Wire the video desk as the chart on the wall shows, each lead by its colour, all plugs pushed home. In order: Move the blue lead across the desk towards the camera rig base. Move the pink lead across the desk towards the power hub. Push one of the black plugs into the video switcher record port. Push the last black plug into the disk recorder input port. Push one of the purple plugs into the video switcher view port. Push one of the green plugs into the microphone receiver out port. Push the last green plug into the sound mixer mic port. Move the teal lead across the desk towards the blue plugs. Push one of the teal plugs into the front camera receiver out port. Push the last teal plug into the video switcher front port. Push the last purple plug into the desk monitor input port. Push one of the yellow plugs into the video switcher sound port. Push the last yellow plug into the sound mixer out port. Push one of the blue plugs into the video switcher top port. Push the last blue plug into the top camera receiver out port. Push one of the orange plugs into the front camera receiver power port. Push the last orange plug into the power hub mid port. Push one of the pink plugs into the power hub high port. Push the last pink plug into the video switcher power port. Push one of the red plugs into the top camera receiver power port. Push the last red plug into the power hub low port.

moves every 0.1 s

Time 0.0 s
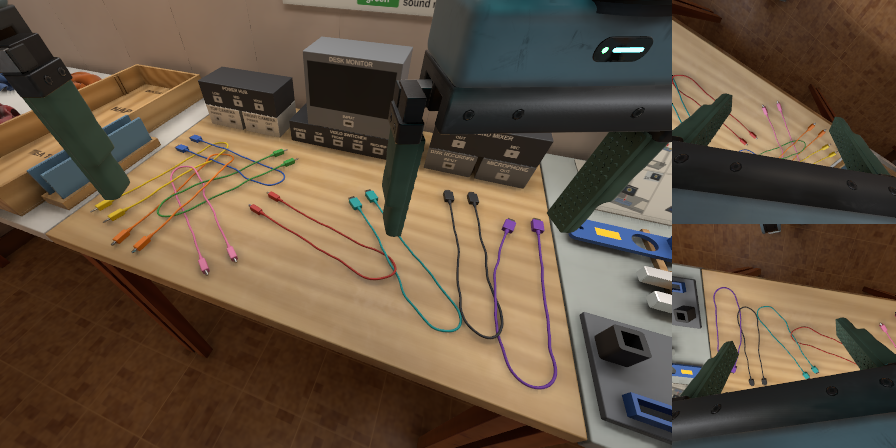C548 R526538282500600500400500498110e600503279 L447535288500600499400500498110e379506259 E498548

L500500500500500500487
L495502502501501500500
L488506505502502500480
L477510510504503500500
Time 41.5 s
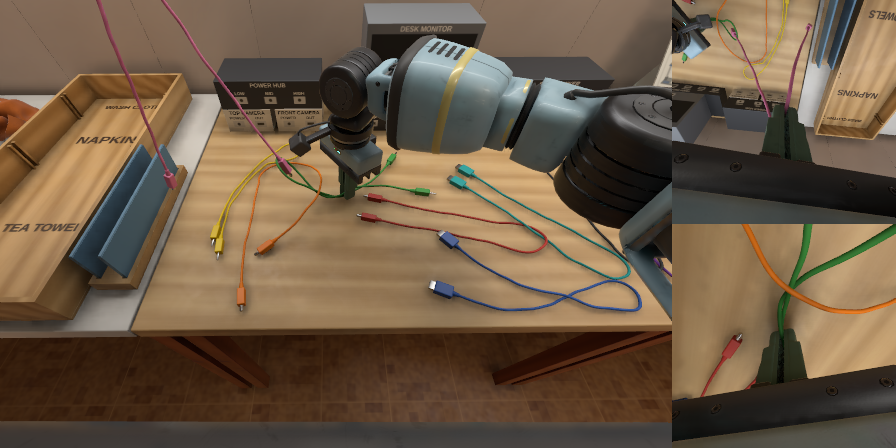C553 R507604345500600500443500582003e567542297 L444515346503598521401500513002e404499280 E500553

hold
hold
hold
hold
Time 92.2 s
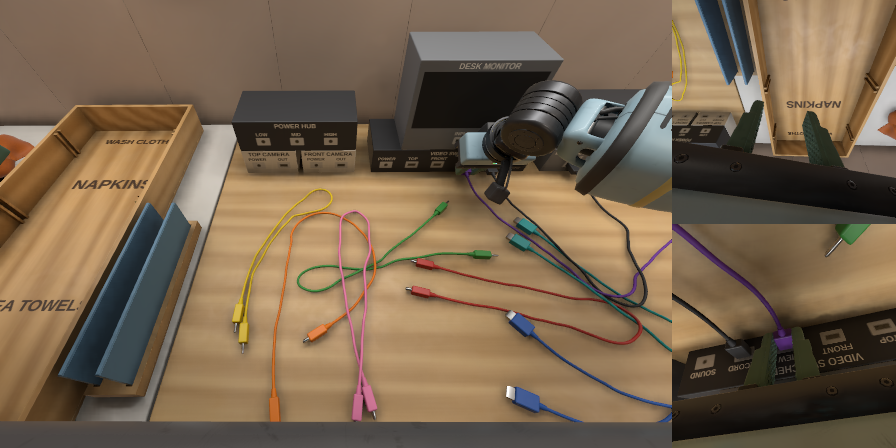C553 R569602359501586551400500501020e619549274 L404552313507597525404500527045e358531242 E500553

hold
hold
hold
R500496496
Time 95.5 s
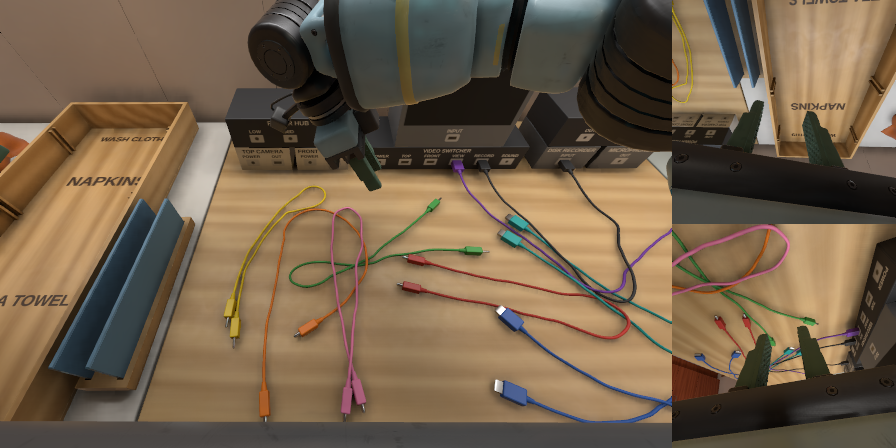C553 R517580331550587495509500600031e554518293 L404552313507597525404500527045e359531242 E500553

B487472500
B485468500
B484466500
B484465500
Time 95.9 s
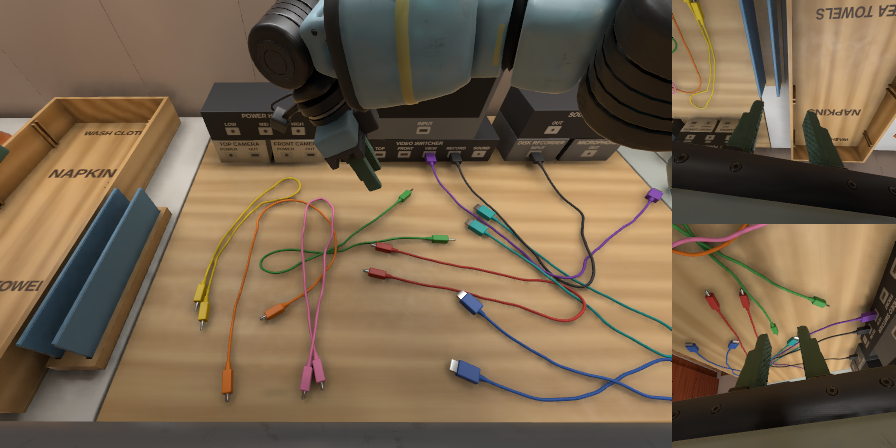C553 R517580331550587495509500600031e556518292 L404552313507597525404500527045e361531241 E500553

B484467500
B485468501
B486470501
B488474500
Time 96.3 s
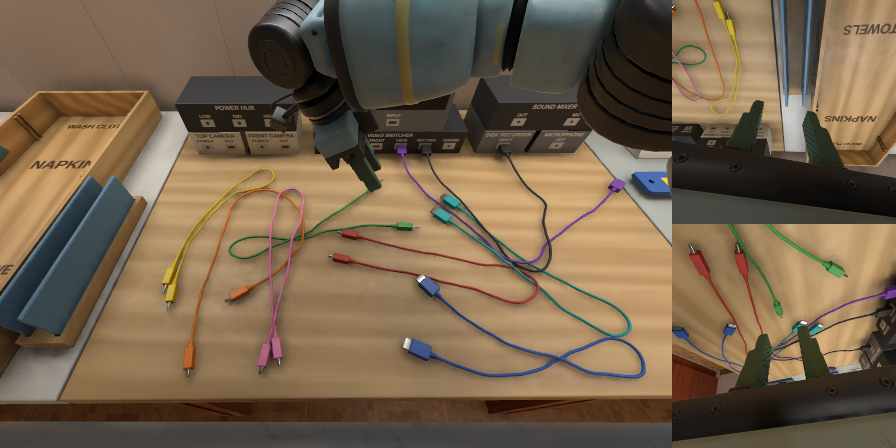C553 R517579331549587495509500600031e554518294 L404552313507597525404500527045e358531242 E500553

B491480500
B493485500
B496491500
hold
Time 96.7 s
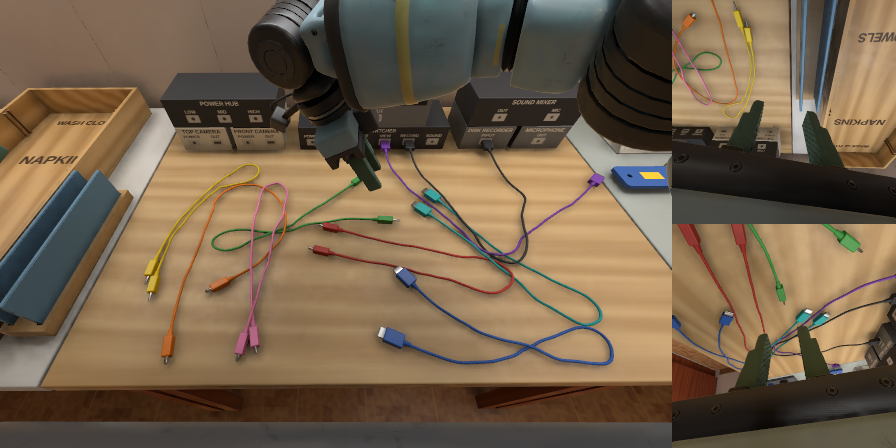C553 R517580331549587495509500600031e554518294 L404552313507597525404500527045e358531242 E500553

hold
hold
hold
hold
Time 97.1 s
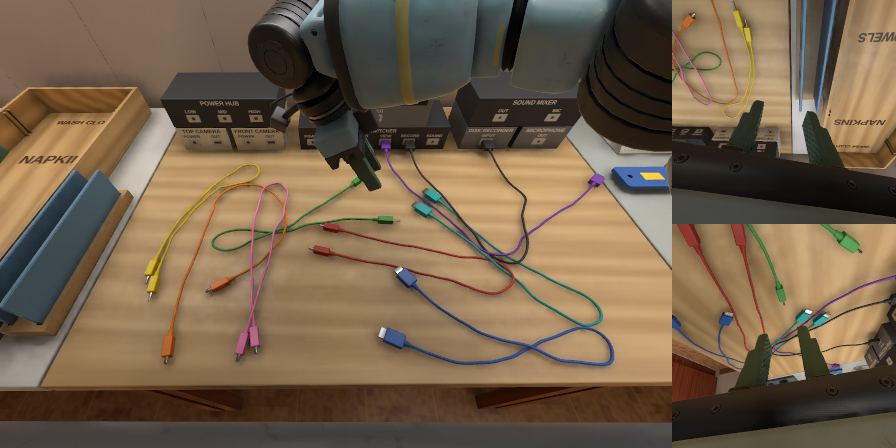C553 R517579331550587495509500600031e554518293 L404552313507597525404500527045e358531242 E500553

hold
hold
R503509500e500499500
R507520500501499500500e503499500
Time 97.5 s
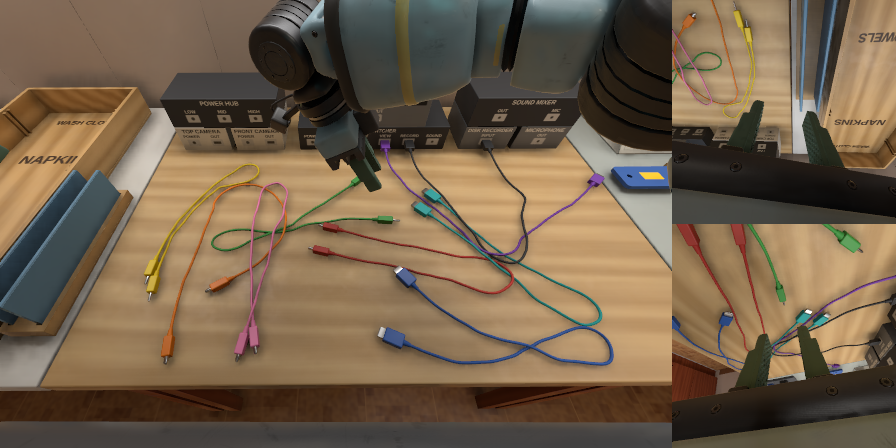C553 R518581331549587495509500600031e554517294 L404552313507597525404500527045e358531242 E500553

R510531500e506506502
R512538499500499500500e507515505
R511540499e506518505
R508536500500499500500
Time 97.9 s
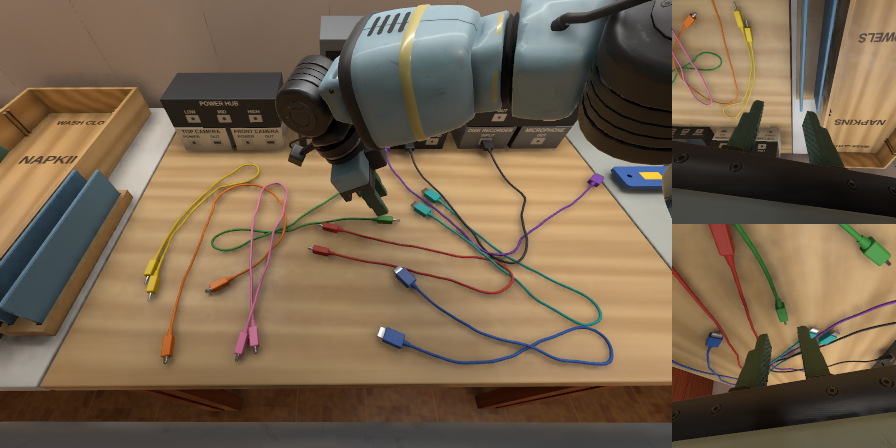C553 R522594330550587497507500600031e556522295 L404552313507597525404500527045e358531242 E500553

R503528500
R500521500
R500511500e502512502
R500503500500500500469e502506501
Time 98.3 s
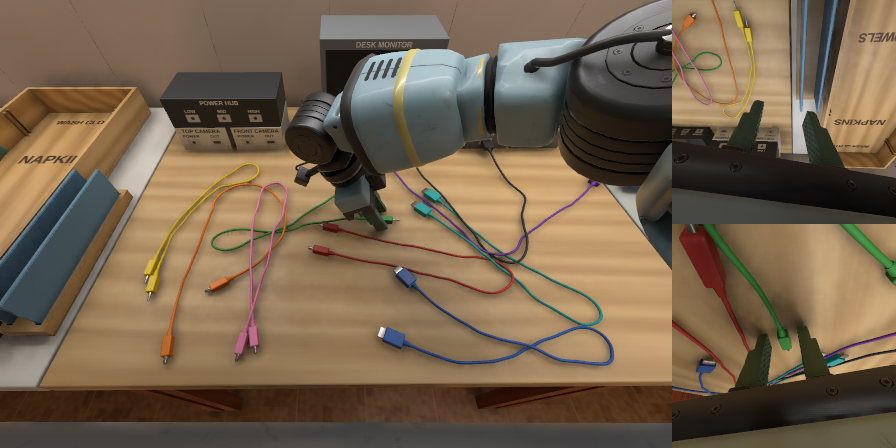C553 R523605330550587497506500600031e557528296 L404552312507597525404500527045e358531242 E500553

R500500500
R500500500
hold
R500498500
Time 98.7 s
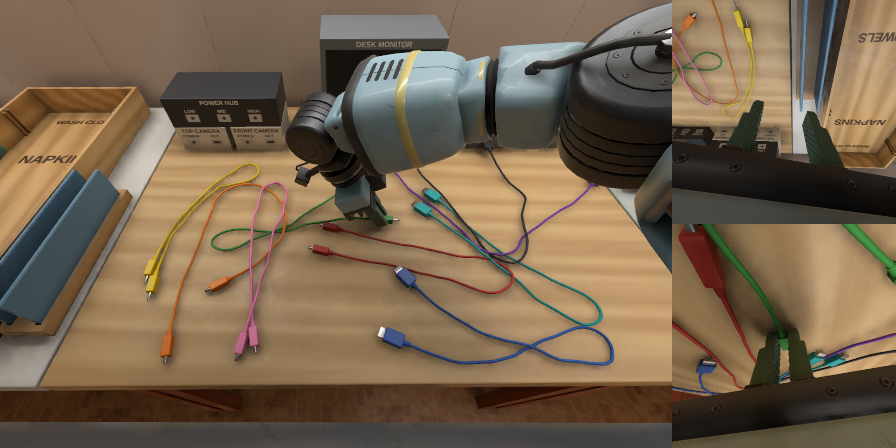C553 R523605330550587497506500600011e557529296 L404552313507597525404500527045e358531242 E500553

R500489500
R500477500
R502464499500498500500
R505454497500496500500
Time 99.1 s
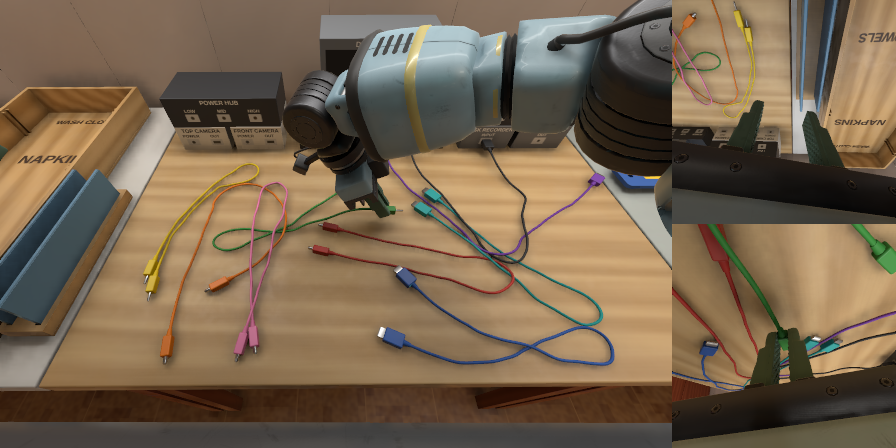C553 R523596330550587498505500600011e559523295 L404552312507597525404500527045e358531242 E500553

R512449492500491500500e520465492
R518449486499484500500e529459487
R526453481499477500500
R531458477499472499500
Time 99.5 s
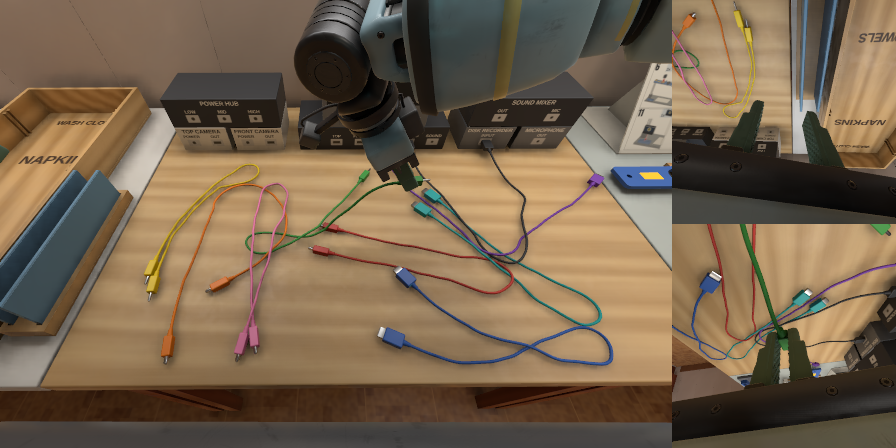C553 R531575324549587509482500598011e572507290 L404552313507597525404500527045e358531242 E500553

R534459475500469499500
R534460474500469500500
R535463476499469500500
R537467481499469500500
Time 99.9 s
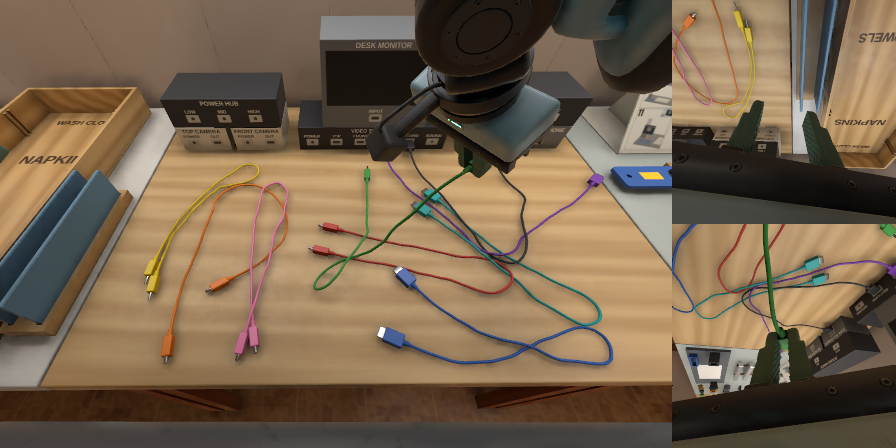C553 R545557313539587531439499579011e597497277 L404552313507597525404500527045e358531242 E500553

R543479493499471499500e564517467
R548493506499473499500e563536470
R550510521499478500500e553545474
R549521531500483500500e543541474
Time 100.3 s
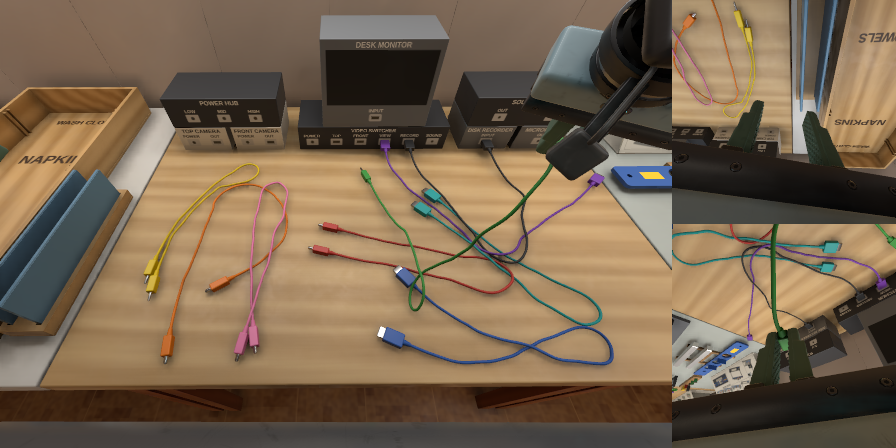C553 R565553315524587543413500548011e623510263 L404552313507597525404500527045e358531242 E500553

R546526536500486500500
R545528537500487500500
R546529537500487500500
R547529538501487500500
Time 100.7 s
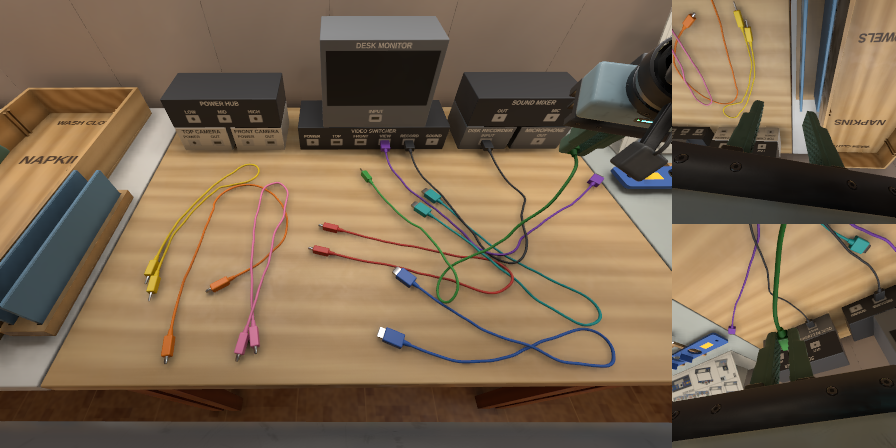C553 R586565330514587547404500529011e635524253 L404552313507597525404500527045e358531242 E500553

R545529537501487500500e509516489
R544529537501487500500e505512494
R542528537501488500500
R538530536500489500500
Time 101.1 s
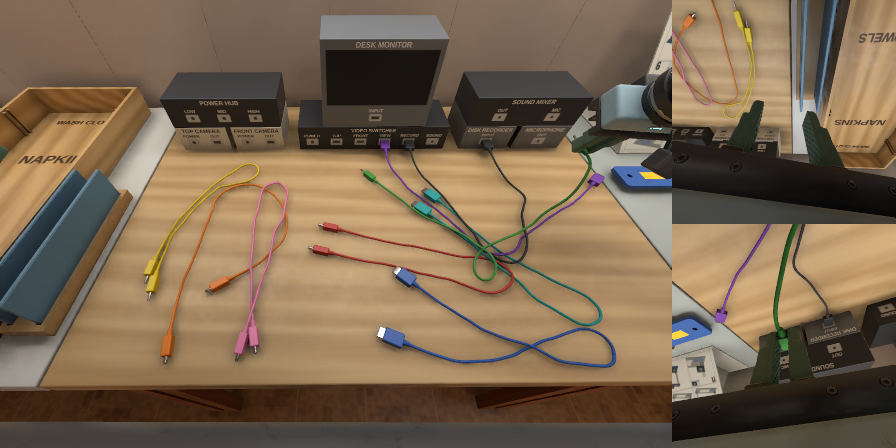C553 R606577346505587549401500511011e637530250 L404552313507597525404500527045e358531242 E500553

R529531534500492500500
R519532531501495500500
R509531527501497500500
R502530524e486506523
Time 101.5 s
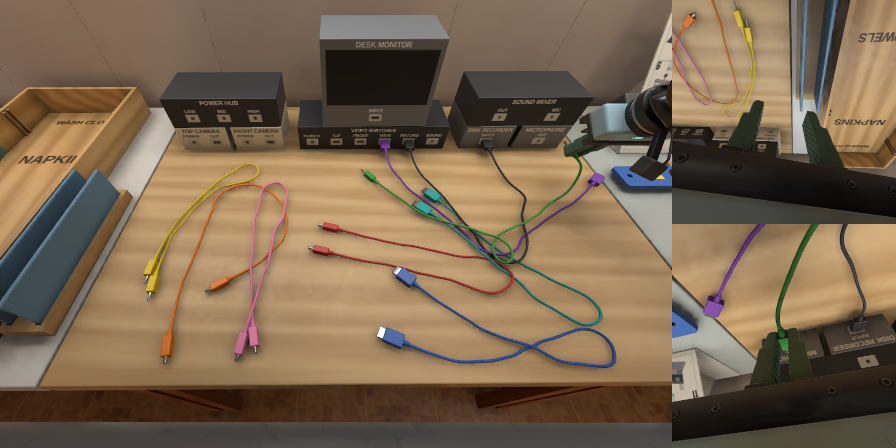C553 R615591359500587550400500501011e634535258 L404552313507597525404500527045e358531242 E500553

R498525521e486505521
R498519516
R499512508
hold
